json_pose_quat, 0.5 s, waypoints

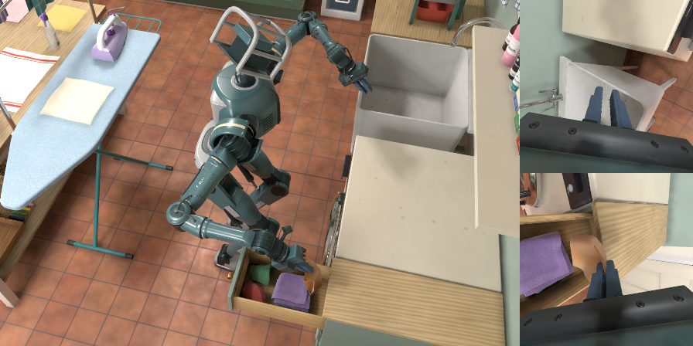R 383 -548 928, 73 7 -68, 67 8 74, 3. L 475 252 1030, 70 -3 -72, -72 2 -70, 14. Base. Camera 399 -1351 2458, -14 60 -79, 97 23 0
{"right": {"position": [0.383, -0.548, 0.928], "rotation": [0.271, 0.612, 0.681, 0.296], "gripper": 0.003}, "left": {"position": [0.475, 0.252, 1.030], "rotation": [0.258, -0.643, 0.667, -0.274], "gripper": 0.014}, "base": [0.000, 0.000, 0.000]}

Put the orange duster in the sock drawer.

{"right": {"position": [0.328, -0.548, 0.868], "rotation": [0.261, 0.642, 0.670, 0.265], "gripper": 0.000}, "left": {"position": [0.475, 0.252, 1.029]}}
